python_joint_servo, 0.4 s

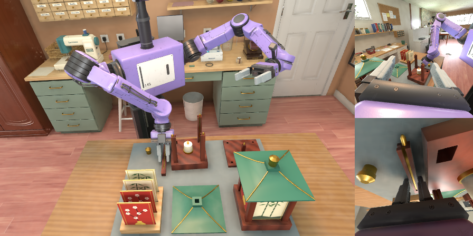R joints 129 23 38 123 57 70 -72, 456 -169 31, 43 -27 -86, 53 85 0, 24. L joints 139 53 28 87 56 -89 87, 515 206 316, 1 -100 -6, -97 0 -24, 94. Torso joints 740. Base. Camera 1050 -403 733, -70 37 -61, 51 86 -7
right.servo_j([2.251, 0.408, 0.665, 2.154, 0.992, 1.230, -1.260])
right.gripper.move(0.024)
left.servo_j([2.422, 0.929, 0.484, 1.525, 0.980, -1.550, 1.514])
left.gripper.move(0.094)
torso.move(0.740)
base.move(0.000, 0.000, 0.000)

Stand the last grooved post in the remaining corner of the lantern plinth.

right.servo_j([2.245, 0.407, 0.662, 2.150, 0.986, 1.226, -1.255])
